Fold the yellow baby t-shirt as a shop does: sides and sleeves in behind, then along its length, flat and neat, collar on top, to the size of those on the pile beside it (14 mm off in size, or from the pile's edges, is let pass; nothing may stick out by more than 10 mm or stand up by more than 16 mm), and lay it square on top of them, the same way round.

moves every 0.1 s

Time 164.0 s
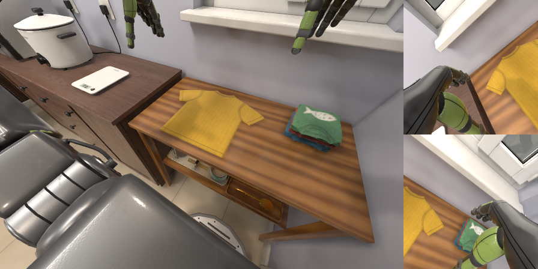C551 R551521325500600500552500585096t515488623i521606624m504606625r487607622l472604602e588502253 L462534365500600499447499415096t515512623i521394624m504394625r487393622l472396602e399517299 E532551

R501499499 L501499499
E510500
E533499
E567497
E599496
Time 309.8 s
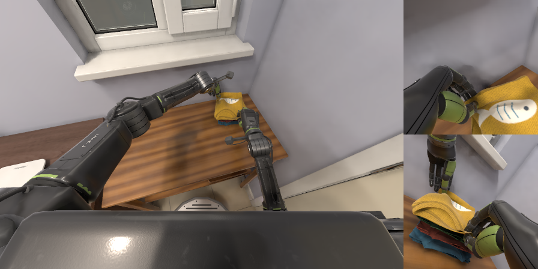C557 R548628352496577563504437577000t516543621i521557624m504559624r487556622l472558609e564627231 L526625387540591508504507400004t516460622i521440624m505441625r488444621l472442609e451576307 E500557

R500495500t500505499e506499503
R500493500m500498499r500498500l500499500e511498505
R501491501500499500500t500506498i500494498m500498499r500498500l500498500e512498506
R501491501m500498500e513498507
R501491501t501506498r500499500e514498507
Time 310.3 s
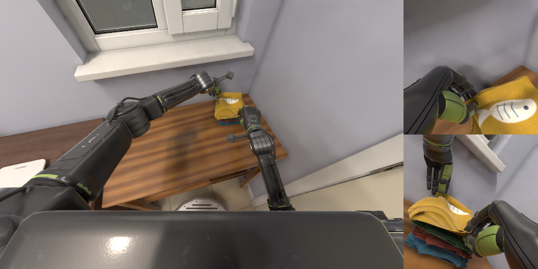C558 R549624353495577563503437577000t516543622i521556625m504557624r487554622l473556609e570626234 L526625387540591508504507400004t516460622i521440624m505441625r488444621l472442609e451576307 E500557

R502492502500499500500m500498500e514498507
R503493503501497500500r500499500l500499500
R504494503501496500500t500507498i499493498
R505495503500496500500
R506495504500496500500r500499500l500499500
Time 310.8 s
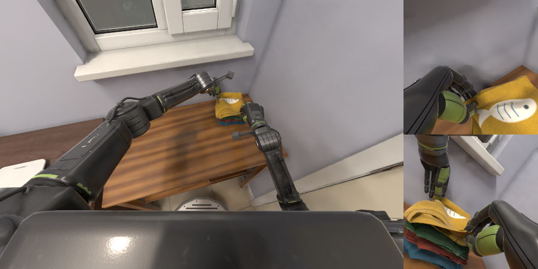C558 R551621355492577563499436577000t516544622i521557625m504556624r487553622l473555609e578624237 L526625387540591508504507400004t516460622i521440624m505441625r488444621l472442609e451576307 E500557

R506495504500496500500t501508497i500492497m500498499
R506496504500496500500r500499500l500499500
R505498504501496500500
R505499503501496500500
R505500503500496500500
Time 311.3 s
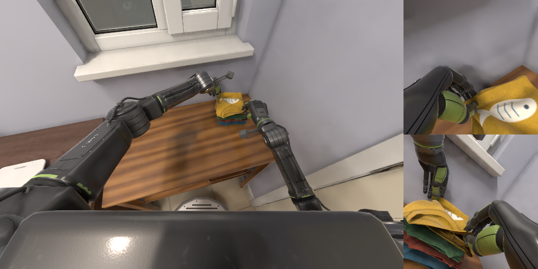C558 R554621357487577563493436576000t516544622i522556625m504556624r487552622l473554609e588620240 L526625387539591508504507400004t516460622i521440624m505441625r488444621l472442609e451576307 E500557

R505500503500497500500
R505501503500497500500
R504501503501497500500
R503501502501497500500
R502501501500498500500
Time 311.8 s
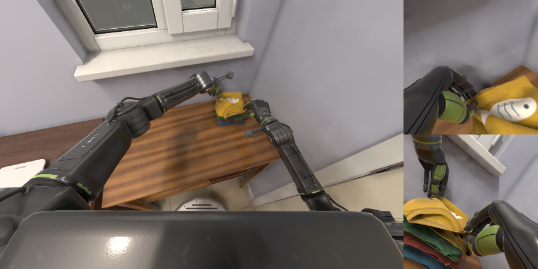C558 R557622360483576562488436576000t516544622i522556625m504556624r487552622l473554609e595616242 L526625387539591508504507400004t516460622i521440624m505441625r488444621l472442609e450576307 E500557

R502500501
R500499500
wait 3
Lt500494498i500504499m500503499
L499499498t500502500i500499500m500498500r500495501l500495500
L499498498t499511502i500495501m499494501r500490500l500492500
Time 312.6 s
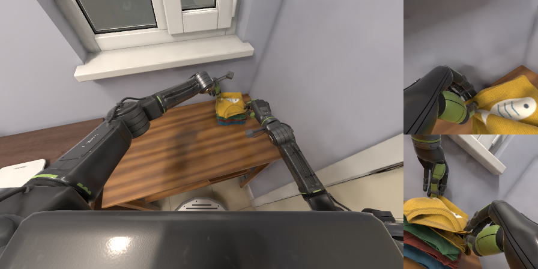C558 R557622360483576562488436576000t516544622i522556625m504556624r487552622l473554609e596616243 L526625387540591508504507400007t516461623i521439625m504439625r488441622l472439609e450576307 E500557

L499497498t499513502i500494501m500493501r500490500l500490500
L499494498t499512501i500494500m500494500r500493500l500492500
L499490498i500496500r500496500
L498486498501500500500t500503500
L498484497502500501500m500499500r500498500l500499500
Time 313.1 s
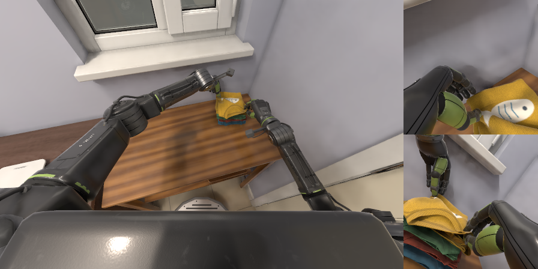C558 R557622360483576562488436576000t516544622i522556625m504556624r487552622l473554609e596616243 L525620387539592509504508400028t515475624i521432625m504432625r488431622l472429609e449575307 E500557

L498484496502500501500
L498485495503500501500t500501500i500499500m500499500l500499500
L498487494505501502500e491495501
L497490492507502503500i500499500m500499500r500499500l500499500e489496501
L496491489508503503500
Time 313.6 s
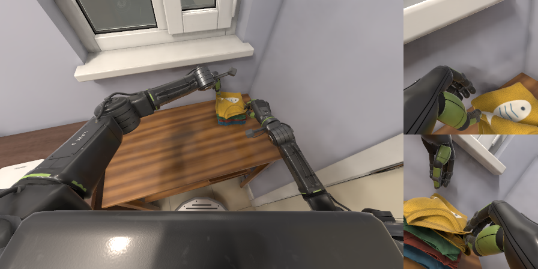C558 R557622360483576562488436576000t516544622i522556625m504556624r487552622l473554609e596616243 L524614384536592517502518402030t515476624i521431625m504431625r488430622l472428609e444573308 E500557

L495492486509503503500t500501500i500499500m500499500l500499500
L494493484510503503500
L495494482510503503500t500501500i500499500m500499500r500499500l500499500
L495494481510503504500t500501500m500499500
L495495480510503504500t500502500i500499500m500499500r500499500l500499500
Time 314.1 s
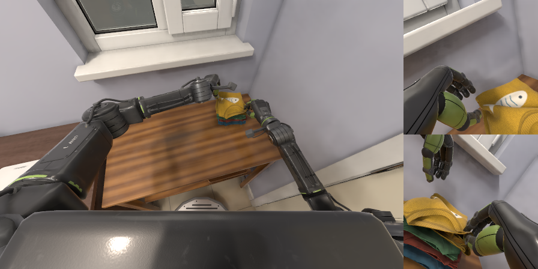C557 R557622360483576562488436576000t516544622i522556625m504556624r487552622l473554609e596616243 L522611376531589532495536407032t515477624i521429625m504429625r488429622l472427609e435576306 E500557

L497497480510503504500m500499500
L499498480510503503500i500499500m500499500r500499500l500499500
L500500480509503502500e491507495
L501502479508504502500i500499500m500499500r500499500l500499500e492507495
L501504479508504502500e493510494
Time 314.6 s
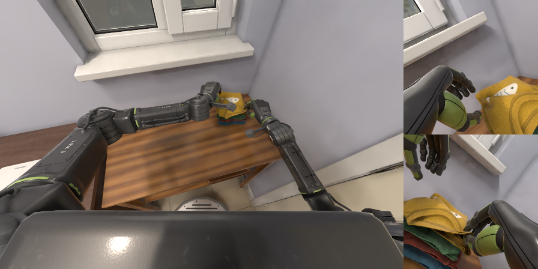C557 R557622360483576562488436576000t516544622i522556625m504556624r487552622l473554609e596616243 L522611365530584546487551415035t515478624i521428625m504428625r488428622l472426609e429580303 E500557

L502506479508504501500t501501500r500499500l500499500e495511493
L502507480508503501500e496511493
L502508480507503501500t500501500i500499500m500499500
L502509482507504501500l501499500
L502509485507504501500
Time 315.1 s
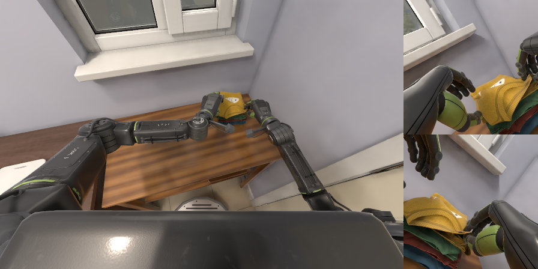C557 R557622360483576562488436576000t516544622i522556625m504556624r487552622l473554609e596616243 L523615356531578554481561423037t515479624i521427625m504427625r488427622l472425609e427586299 E500557

L502510488505503501500
L502511490504502501500
L504513492504501500500
L506513494503501500500
L506514495503501500500e507507497
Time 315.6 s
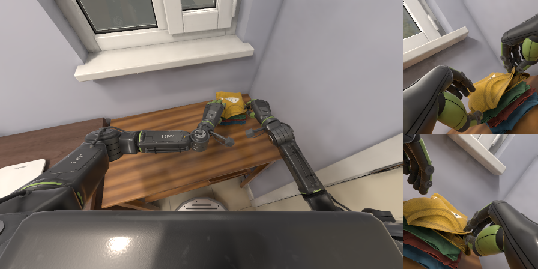C557 R557622360483576562488436576000t516544622i522556625m504556624r487552622l473554609e596616243 L526622351533573560477567430037t515479624i521427625m504427625r488427622l473424609e428592296 E500557

L505513497502501500500
L502507498501501500500
L500501498
hold
hold
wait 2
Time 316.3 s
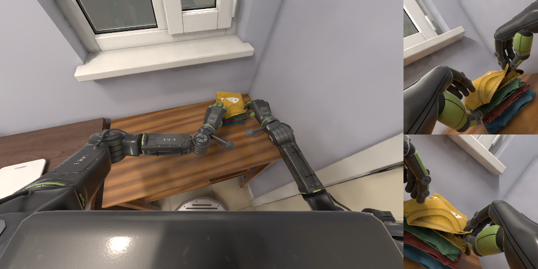C557 R557622360483576562488436576000t516544622i522556625m504556624r487552622l473554609e596616243 L527625351533572560476568431037t515479624i521427625m504427625r488427622l473424609e430594295 E500557

L504501500t500501500i500499500m500499500r500499500l500499500
L508503500
L510503501r500499500
L510503502
L508502503
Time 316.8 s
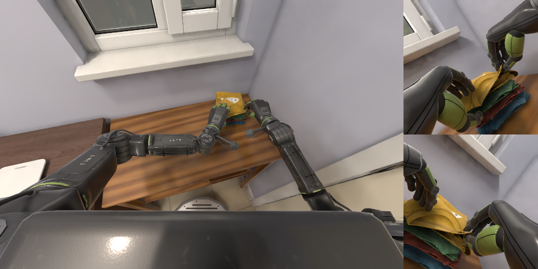C557 R557622360483576562488436576000t516544622i522556625m504556624r487552622l473554609e596616243 L532627352533572560476568431039t515480624i521426625m504426625r488426622l473424609e434595295 E500557

L506501503t500499500r500501500l500501500
L504499503t500495500i500503500m500502500
L501497503t500498500m500503500r500503500l500503500
L498496504t500496500m500502500r500506500l500506500
L497496503t501491498i499505499m500503499r500506500l500506500
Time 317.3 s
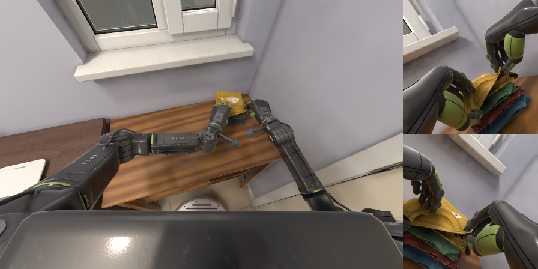C557 R557622360483576562488436576000t516544622i522556625m504556624r487552622l473554609e596616243 L533627354533572560476568431032t515476624i521429625m504428625r488430622l473429609e436595296 E500557

L495497504t501488498i499506499m500503499
L495499503t500493499i500504500r500503500l500503500
L495500502t500494499i500504500m500503500r500503500l500503500
L495501501t500494498i500505499m500504499r500503500l500503500
L495501500t500493499i500505499m500505500r500503500l500503500
